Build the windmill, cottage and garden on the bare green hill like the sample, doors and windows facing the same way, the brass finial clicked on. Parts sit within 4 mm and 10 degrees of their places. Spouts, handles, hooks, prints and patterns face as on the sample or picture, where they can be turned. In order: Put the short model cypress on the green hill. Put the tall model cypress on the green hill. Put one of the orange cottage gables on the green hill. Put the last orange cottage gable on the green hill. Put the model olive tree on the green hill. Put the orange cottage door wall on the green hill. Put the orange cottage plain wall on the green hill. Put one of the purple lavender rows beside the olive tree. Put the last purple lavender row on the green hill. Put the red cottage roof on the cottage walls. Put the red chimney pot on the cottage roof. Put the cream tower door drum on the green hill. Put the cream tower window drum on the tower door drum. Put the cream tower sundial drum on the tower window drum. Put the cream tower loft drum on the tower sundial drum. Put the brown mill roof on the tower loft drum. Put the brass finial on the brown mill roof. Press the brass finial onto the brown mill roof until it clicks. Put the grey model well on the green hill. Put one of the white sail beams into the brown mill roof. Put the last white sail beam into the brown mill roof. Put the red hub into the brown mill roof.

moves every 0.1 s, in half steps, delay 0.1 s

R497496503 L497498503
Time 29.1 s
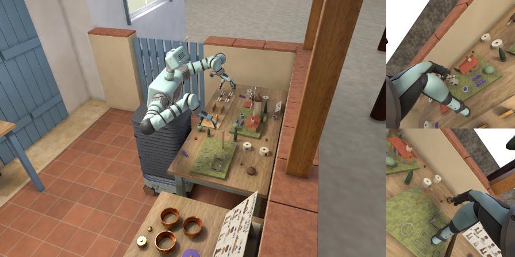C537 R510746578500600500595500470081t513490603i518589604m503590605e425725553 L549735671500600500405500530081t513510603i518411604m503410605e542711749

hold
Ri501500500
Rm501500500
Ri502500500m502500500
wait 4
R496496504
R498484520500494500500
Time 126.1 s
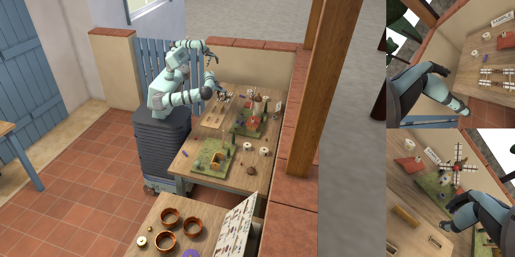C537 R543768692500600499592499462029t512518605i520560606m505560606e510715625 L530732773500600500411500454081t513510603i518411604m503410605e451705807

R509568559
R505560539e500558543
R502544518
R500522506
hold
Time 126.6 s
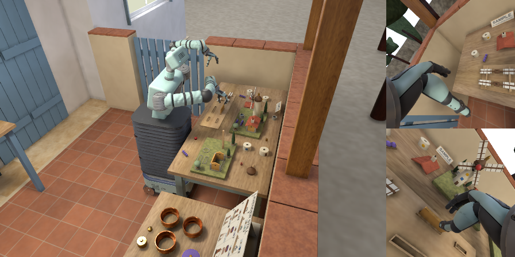C537 R546784704500600500593500462029t512518605i520560606m505560606e510729640 L530732773500600500411500454081t513510603i518411604m503410605e451705807

hold
R499496499500500500500
hold
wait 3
R497496497
hold
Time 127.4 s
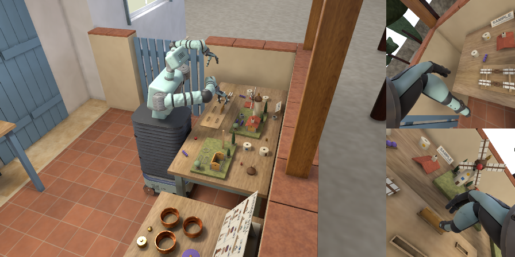C537 R546784704500600500593500462029t512518605i520560606m505560606e510730640 L530732773500600500411500454081t513510603i518411604m503410605e451705807

R497496497
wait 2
R497516497t500501500i500499500
R497536497t500503500i500497500m500498500
R497536497t501505499i499497499m500497499
R499528499t500502500i500497500
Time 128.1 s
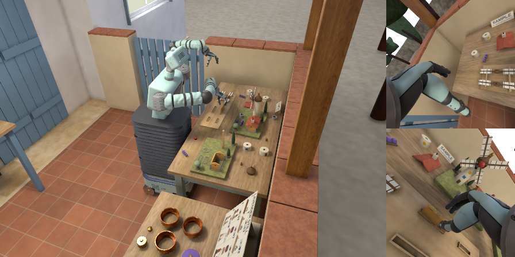C537 R546788704500600500593500462028t512519605i520559606m505560606e510732640 L530732773500600500411500454081t513510603i518411604m503410605e451705807

R499522499t500502500i500498500
R497518497t501506499i500497500m500497499
Rt500501500i500499500m500500501
Rt500505499i499497500m500497500
Rt500499501i500498500m500499501
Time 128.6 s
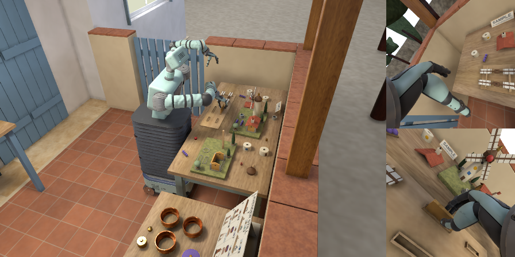C537 R546794704500600500593500462019t513525604i520555605m505556605e510736640 L530732773500600500411500454081t513510603i518411604m503410605e451705807

Rt500503501i500495500m500495500
Ri500495500m500495500
Rt500505500i500495500m500495500
Rt500506500i500495500m500495500
Rt500506500i500495500m500495500
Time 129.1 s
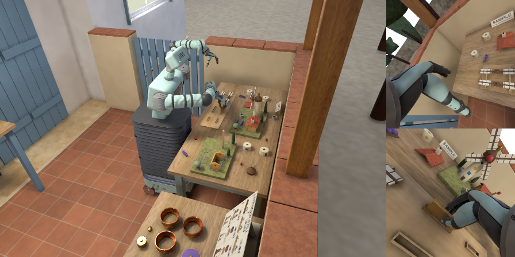C537 R546794704500600500593500462010t513528605i520550605m505551605e510736640 L530732773500600500411500454081t513510603i518411604m503410605e451705807

R497498500t500505500i500495500m500495500
Rt500502499i500499499m500498499
Rt500508497i499497498m500498498
Rt501514495i499495498m500496497
R499496499t502517493i498492497m499493496
